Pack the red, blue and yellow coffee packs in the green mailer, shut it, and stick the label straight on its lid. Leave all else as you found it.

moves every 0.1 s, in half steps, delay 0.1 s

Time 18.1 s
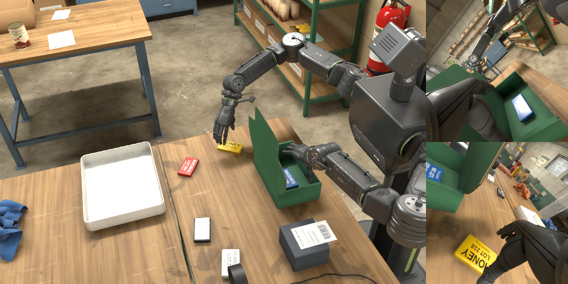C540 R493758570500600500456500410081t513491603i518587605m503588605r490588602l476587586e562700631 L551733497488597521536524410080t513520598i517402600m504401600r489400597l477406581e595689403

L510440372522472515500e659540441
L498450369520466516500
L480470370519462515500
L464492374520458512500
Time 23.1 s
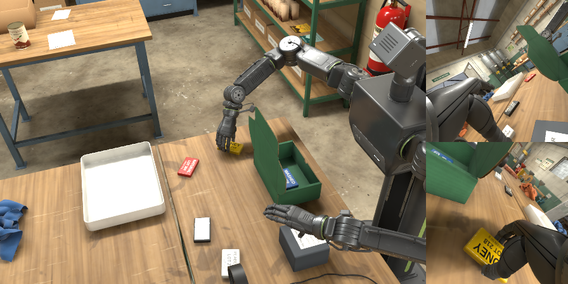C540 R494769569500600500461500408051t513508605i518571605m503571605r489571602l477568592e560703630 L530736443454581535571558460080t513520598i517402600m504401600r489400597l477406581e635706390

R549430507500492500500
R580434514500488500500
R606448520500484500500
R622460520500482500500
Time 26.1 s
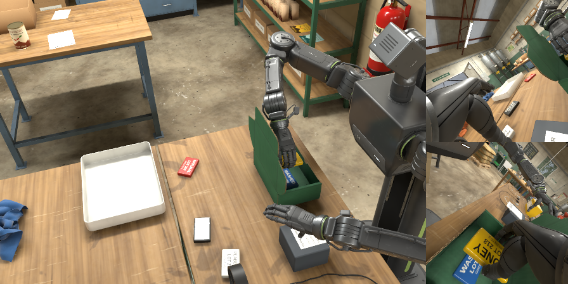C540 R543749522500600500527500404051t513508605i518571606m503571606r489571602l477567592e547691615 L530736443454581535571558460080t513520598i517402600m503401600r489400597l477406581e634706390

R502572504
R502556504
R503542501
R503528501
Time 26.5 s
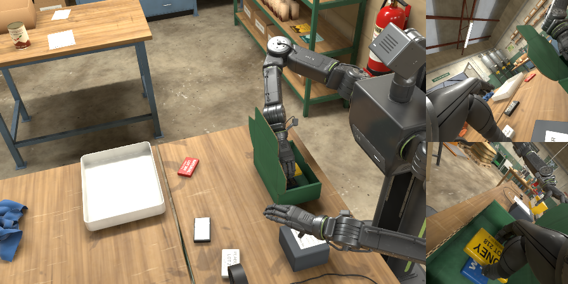C540 R543761522500600500527500404051t513508605i518571606m503571605r489571602l477567592e545695613 L530736443454581535571558460080t513520598i517402600m503401600r489400597l477406581e634706390

R503516501
hold
hold
hold
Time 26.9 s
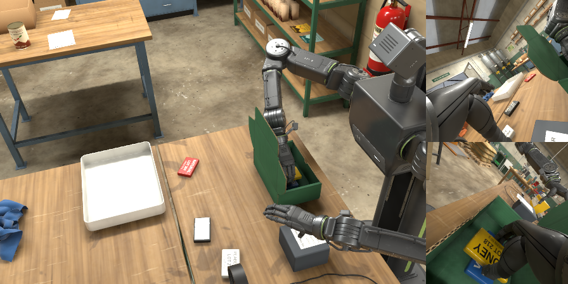C540 R543765522500600500527500404051t513508605i518571606m503571605r489571602l477567592e544696613 L530736443454581535571558460080t513520598i517402600m503401600r489400597l477406581e635706390

hold
hold
R501498502
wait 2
R501498502t500506500i500496500m500498500r500499500
Rt501500500i500499500m500499500r500499500
R501496502t500499500i500501500m500501500r500501500l500501500
R501490502t500499500i500502500m500502500r500502500l500502500
R501470502t499499500i500503500m500503500r500503500l500503500
R502444504t500498500i500503500m500503500r500504500l500503500
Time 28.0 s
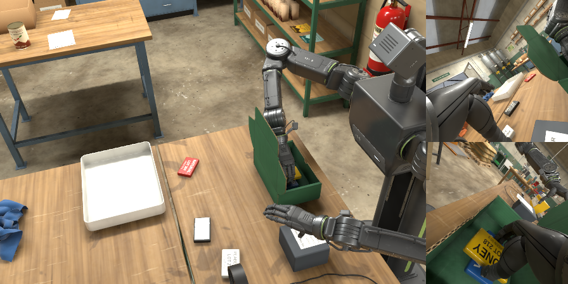C540 R543765522500600500527500404054t513505605i518572606m503572606r489572602l477568592e544696613 L530736443454581535571558460080t513520598i517402600m503401600r489400597l477406581e634706390

R499414519499506498500t500492500i500508500m500508500r500509500l500512498
R495398541498514496500t500487500i500511500m500513500r500511500l500515495e551476557
R489414576495528496500t500488499i500511499m500512499r500512500l500513495e581496586
R486442605493538495500i500507499m500507499
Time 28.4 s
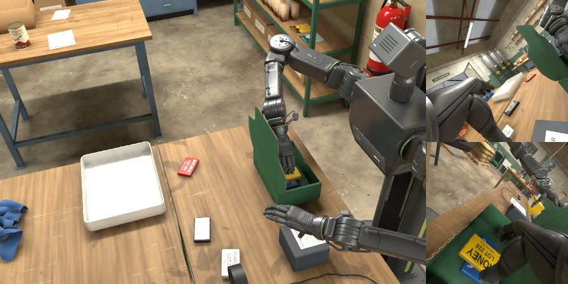C540 R543753524500600499524499403070t513498605i518581606m503580606r489581603l476580590e549693618 L530736443454581535571558460080t513520598i517402600m503401600r489400597l477406581e634706390

R483468625492546493500
R482480635492548493500m500501500
R480484636493550492500
R478484632493550492500
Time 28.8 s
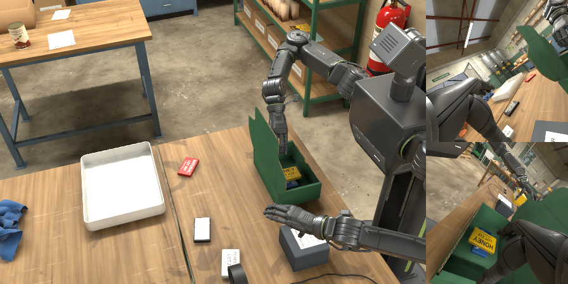C540 R540745542502600494501494400081t513491604i518588605m503587605r489588603l476586587e568700635 L530736444454581535571558460080t513520598i517402600m503401600r489400597l477406581e634706390

R474486623493552492500
R467488611493550492500e597560525
R457490594494550494500
R450492575496550493500
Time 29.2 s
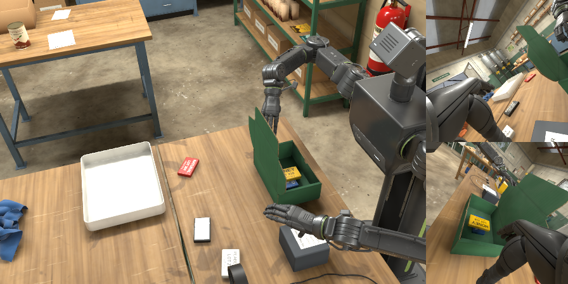C540 R536743562504599488472490404081t513491604i518588605m503588605r489588603l476586587e589711643 L530736444454581535571558460080t513520598i517402600m503401600r489400597l477406581e634706390

R439494556496552493500
R430496538496552493500
R421498518494550494500
R414500501494550494500
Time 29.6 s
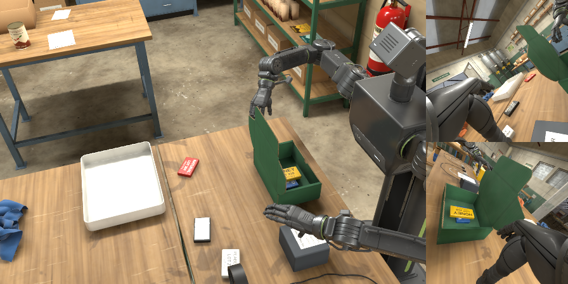C540 R526741573505599484446489416081t513491604i518588605m503588605r489588603l476586587e594714644 L530736444454581535571558460080t513520598i517402600m504401600r489400597l477406581e634706390

R404502482496550493500
R396504468496552493500
R392508456496552493500
R391510450495552496500
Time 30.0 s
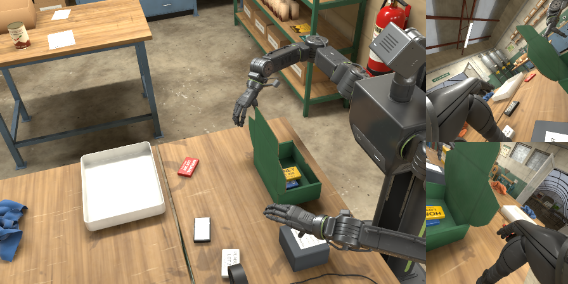C540 R511742571504598480424490435081t513491604i518588605m503588605r489588603l476586587e584708642 L530736444454581535571558460080t513520598i517402600m504401600r489400597l477406581e634706390

R392514447495550496500e400450450
R396516447495550496500e401452442
R397520449495550496500e403454434
R400522450494552497500
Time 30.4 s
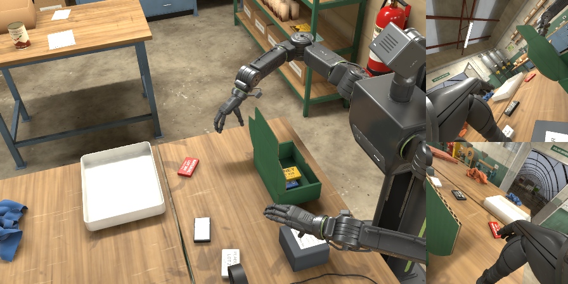C540 R493744563502597477409493460081t513491604i518588605m503588605r489588603l476586587e568700635 L530736444454581535571558460080t513520598i517402600m503401600r489400597l477406581e634706390

R402528449494552497500
R404530449494552497500
R407532450494550497500
R409534449494550497500
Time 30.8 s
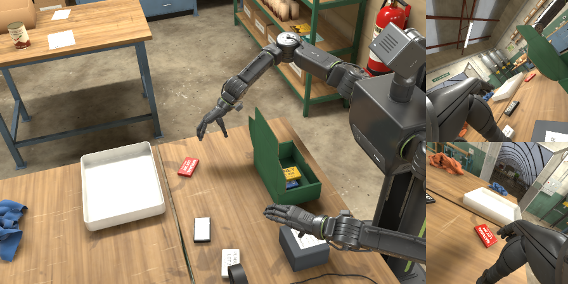C540 R477748555499596474401495488081t513491604i518588605m503588605r489588603l476586587e553695623 L530736443454581535571558460080t513520598i517402600m503401600r489400597l477406581e634706390

R412536450494550497500e423500396
R414538451494550497500
R427534458496544497500
R443528465496536497500
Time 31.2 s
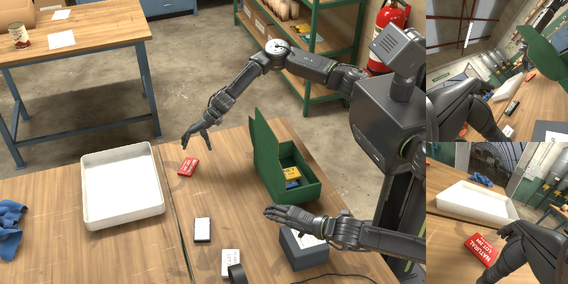C540 R461754548494596471401499516081t513491604i518588605m503588605r489588603l476586587e541695608 L530736443454581535571558460080t513520598i517402600m504401600r489400597l477406581e635706390

R466518480497522499500
R484510491
hold
hold
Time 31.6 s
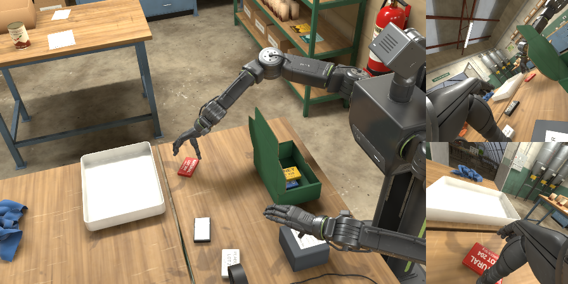C540 R454757543491595471405500531081t513491604i518588605m503588605r489588603l476586587e536697598 L530736443454581535571558460080t513520598i517402600m503401600r489400597l477406581e635706390

R502500499
hold
hold
R501516502500502500500t500506501i500497501m500497500r500498500l500498501
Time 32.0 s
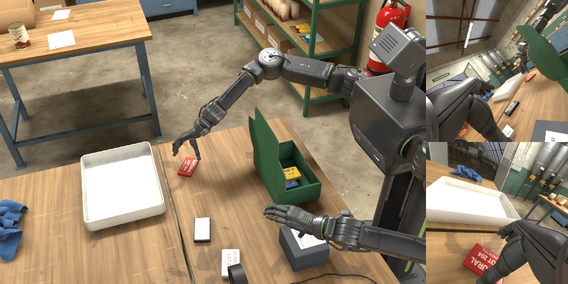C540 R453758543490595471405500531081t513491604i518588605m503588605r489588603l476586587e536697598 L530736443454581535571558460080t513520598i517402600m503401600r489400597l477406581e635706390

R502532504500504500500t500507501i500495501m500495500r500496500l500496502
R502546504500506500500m500494500
R501550502i500497500r500496500l500499501
R501548502t500503500i500501500m500499500r500497500l500499501
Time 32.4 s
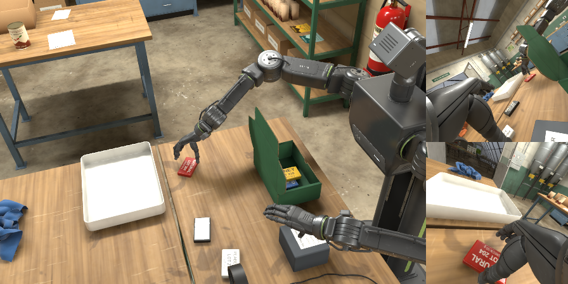C540 R453763543490595471406500533073t513497605i518582606m503583605r489584602l476583588e535699597 L530736443454581535571558460080t513520598i517402600m503401600r489400597l477406581e635706390

R503542501t500508501i500498501m500498501
R503528501t499500500i500501500m500499500e497508490
Rt500497500i500500499
hold
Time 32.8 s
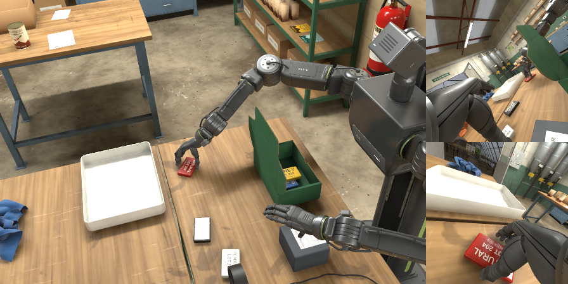C540 R453769543490595471406500534068t513501605i518582606m503581605r489582602l476582589e534703596 L530736443454581535571558460080t513520598i517402600m504401600r489400597l477406581e635706390

Ri500500499
Ri500499500
hold
Rt500504499i500494500m500495500r500496500l501497501
Ri500495500
Ri500495500m500495500r500496500l500498501
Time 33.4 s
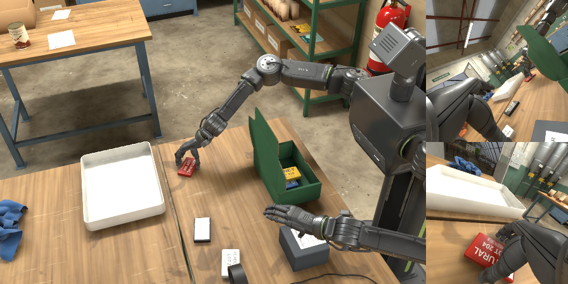C540 R453770543490595471406500534066t513500605i518579605m503578605r489580602l477580590e534702595 L530736443454581535571558460080t513520598i517402600m503401600r489400597l477406581e635706390

Rt500505500i500495500m500495500r500496500l500496502
Rt500507500i500495500m500495500r500496500l500491502
Ri500495500m500495500r500496500l500496501
Rt500505500i500495500m500495500r500496500l500496500
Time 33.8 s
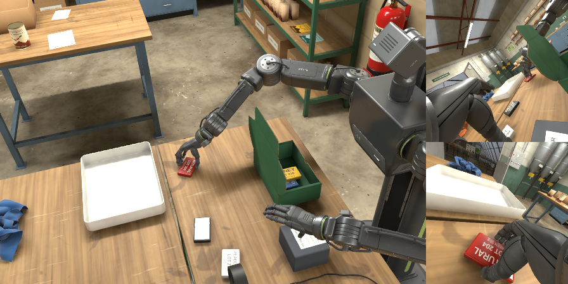C540 R453770543489595471406500534054t513506604i518573605m503572605r490575602l477573592e534702595 L530736443454581535571558460080t513520598i517402600m503401600r489400597l477406581e635706390

Rt500501500i500495500m500500501r500496500l500496500
Rt500504500i500499500m500499500r500493500
Rt500510500i500498500
Rt500515499i500496500m500497499l500501500
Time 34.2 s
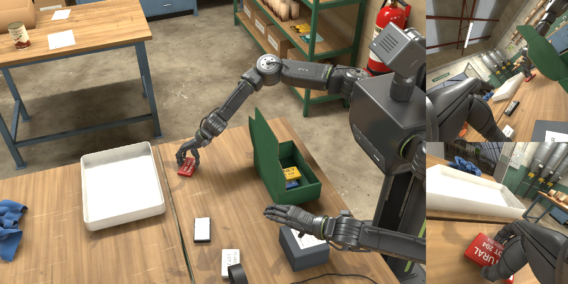C540 R453770543489595471406500534053t513506604i518570605m503571606r489570603l477569592e534702595 L530736443454581535571558460080t513520598i517402600m504401600r489400597l477406581e635706390

Rt500515499i500495500r500499500l500501500
R503484501t499515499i500494500m500496500
R501458502t499514499
R496424505
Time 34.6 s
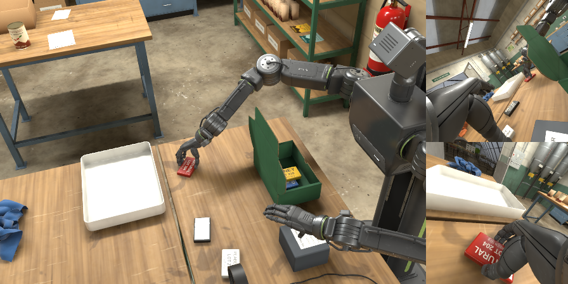C540 R453769543489595471406500534051t514508604i518571605m503571605r489571603l477570592e534702595 L530736443454581535571558460080t513520598i517402600m503401600r489400597l477406581e635706390

R486396508t499513499m500496499
R479388511i500499500m501494499r501497499l500499500
R474398512e501462490
R479426511
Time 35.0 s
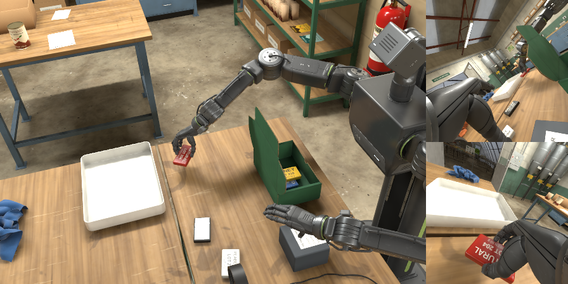C540 R451753544489595471406500534048t514509604i518567605m503572606r489571602l477571592e535697597 L530736443454581535571558460080t513520598i517402600m503401600r489400597l477406581e635706390

R488456507
hold
hold
hold
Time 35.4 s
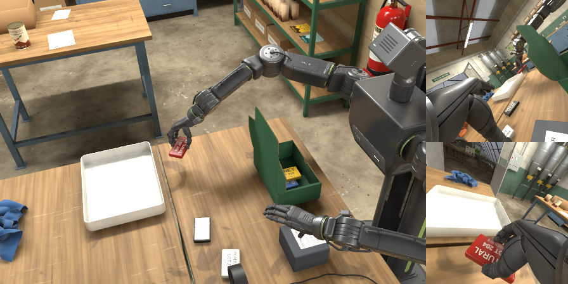C540 R448746545490595471406500534048t514509604i518567605m503572606r490571602l477571592e536693596 L530736443454581535571558460080t513520598i517402600m504401600r489400597l477406581e635706390

hold
Rt497512499m500494499l500498500 B497499500
B489497500
Rt500512498i500494499m500494499 B477493500
Rt502508499i500492499m500495500r500499500l500499500 B465490499
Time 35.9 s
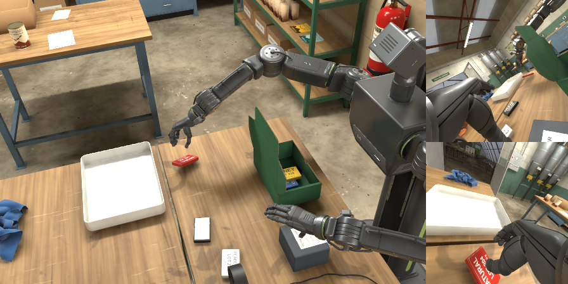C540 R450746546490595471406500534034t511520604i518566605m504566605r490568602l477569592e537693597 L532736444454581536571558460080t513520598i517402600m503401600r489400597l477406581e636706391

Rt501497501i500498500m500499501r499498500l500497500 B501500500
Rt500498502i500497501m500496501r499495500l500495500
Rt500499501i500497500m500495500l500495500
Ri500495500r500495500l500495500
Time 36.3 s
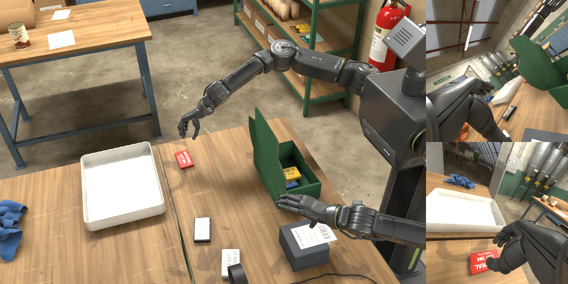C540 R453745549489595471406500534028t512521604i518561605m504562606r489565602l477565592e539693598 L535735447453581535571558460080t513520598i517402600m504401600r490400597l477406581e638706393

Rt500504500i500494500m500494500r500495500l500495500 L519486510
Rm500495500l500495500
Rt500503500i500495500m500495500r500496500l500495500
Rt500503500i500494500m500495500r500496500l500495500
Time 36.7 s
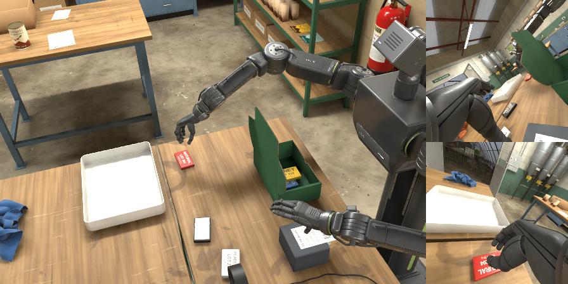C540 R454744549489595471406499534018t513525604i518554605m504555605r489560602l477559592e539693599 L535735447453581535570558460080t513520598i517402600m504401600r490400597l477406581e639706392

Rt500504500m500495500r500496500l500495500
Rt500504500i500494500m500495500r500496500l500495500
Rt500504500i500494500m500495500r500496500l500495500
Rt500504500i500494500m500495500r500496500l500495500 L506496503
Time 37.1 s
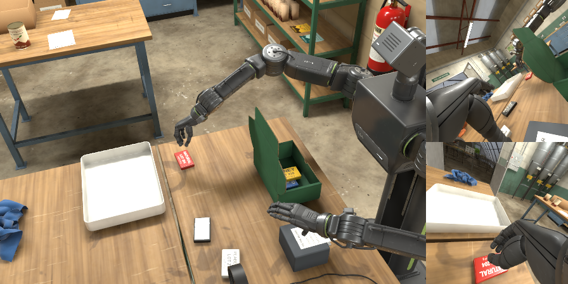C540 R452746547490595471406500534007t513529605i518548606m504549605r489555602l477553592e539693598 L533736446454581535571558460080t513520598i517402600m504401600r490400597l477406581e638706393

Rt500504500i500495500m500495500r500496500l500495500
Rt500505500m500495500r500496500l500495500
R500500500t500505500r500496500l500495500
Rm500500499r500496500
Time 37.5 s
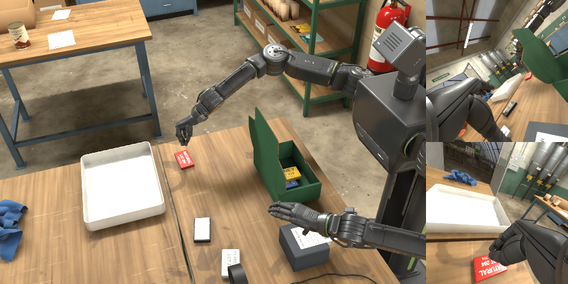C540 R452746548490595471406500534000t513533605i518542606m504543606r489550602l477547592e539693598 L533736446454581535571558460080t513520598i517402600m504401600r490400597l477406581e638706393

R502500504500496500500t500496501i500505501m499507501r500503502l498503501
R502502504503492501500t500478502i501520503m499523503r500515504l496518502
R498508505507486501500t500462500i502536502m500539502r500533501l498535498
R498510505509482500500t500463498i500538500m501532500r501535498l501535494
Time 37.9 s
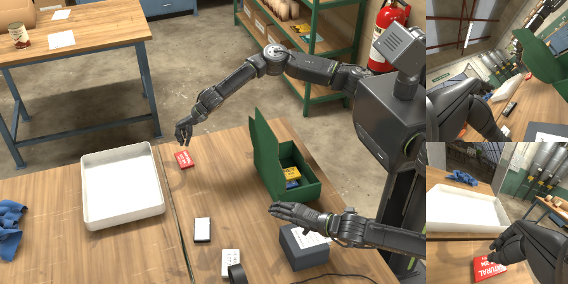C540 R452746548490595471405500532019t512522607i518551608m503557608r489557605l474556594e539693598 L534736446454581535571558460080t513520598i517402600m504401600r490400597l477406581e638706393

R497514506512478501500m501519498l503523493
R497514506512474501500i499515496m500511497l502510495
R496514509512472501500i499507498r500503499l501505497
R496516509512472501500l500503498
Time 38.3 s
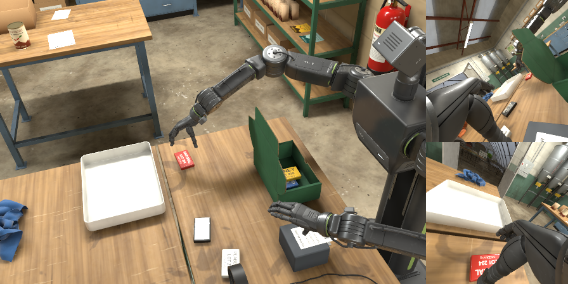C540 R451749549494597477402498519080t512492604i518585605m503585606r490587602l476584588e539695598 L533736446454581535571558460080t513520598i517402600m504401600r490400597l477406581e638706393

R496516509513472500500
R496516509514472501500
R498514508514472501500
R498516508512472501500
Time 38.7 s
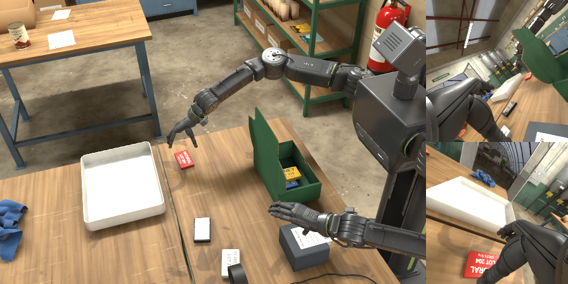C540 R450752551497599483400497503081t512491604i517587605m503588605r490588602l477584588e538697598 L533736446454581535571558460080t513520598i517402600m504401600r490400597l477406581e638706393

R498516508512472501500
R496516509512472501500
R496516509513472500500
R498514508513472500500
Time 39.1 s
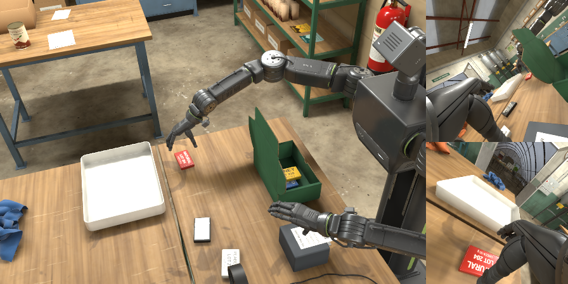C540 R449754552499599490401498486081t512491604i517587605m503588605r490588602l477584588e538700597 L533736446454581535571558460080t513520598i517402600m504401600r490400597l477406581e638706393

R498516508513474500500
R498514508512476501500
R498512505510480501500
R500510504507484501500
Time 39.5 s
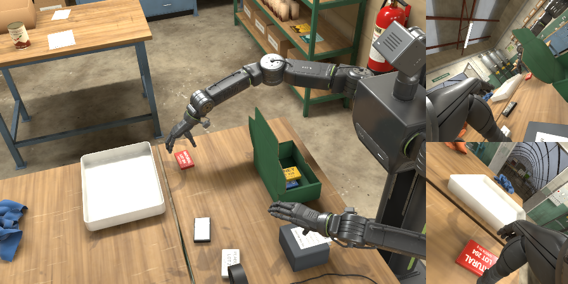C540 R448757553500600497404500472081t512491604i517587605m503588605r490588602l477584588e537702595 L533736446454581535571558460080t513520598i517402600m504401600r490400597l477406581e638706393

R501504502505490502500
R501500502503494501500
hold
hold
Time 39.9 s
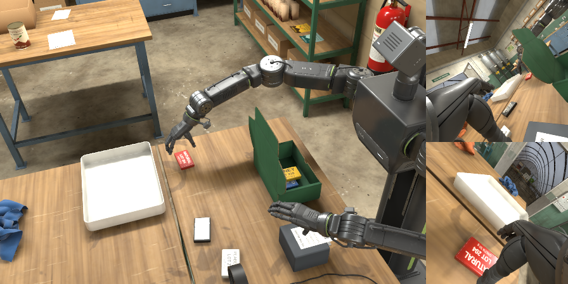C540 R448758554500600500406500466081t512491604i517587605m503588605r490588602l477584588e537703595 L533736446454581535571558460080t513520598i517402600m504401600r490400597l477406581e638706393

hold
R503516501t500503501i500498501m500499500r500499500l500498501
R503532501t500506501i500494501m500495500r500495500e497514490
R503546501m500495500r500495500e496520488
R503550501i500496500m500495500r500495500e495518487
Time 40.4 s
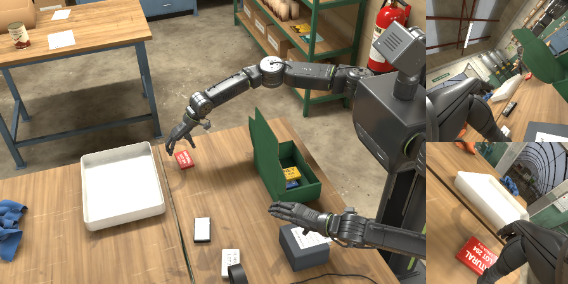C540 R448760554500600500406500466079t512494605i517585606m503586605r490586602l477581589e537704594 L534736446454581535571558460080t513520598i517402600m504401600r490400597l477406581e638706393

R503548501t500503500i501500500m500499500r500498500e495524487
R503542501t500500499i500500499m500498500
R503528501t500503500i500499500
Rt500499500i500500499
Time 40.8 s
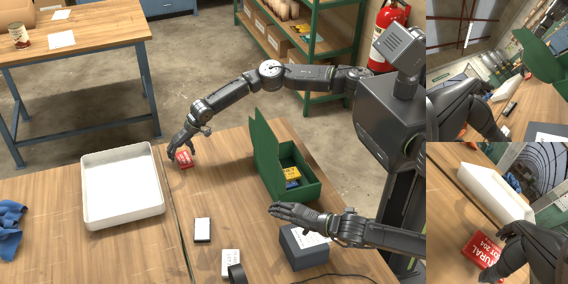C540 R448768554500600500406500466071t513499605i518581606m503582605r490582602l477581589e536708593 L533736446454581535571558460080t513520598i517402600m504401600r490400597l477406581e638706393

hold
Ri500501500
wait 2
Rt500504500i500494500m500495500r500495500l500495502
Ri500495500
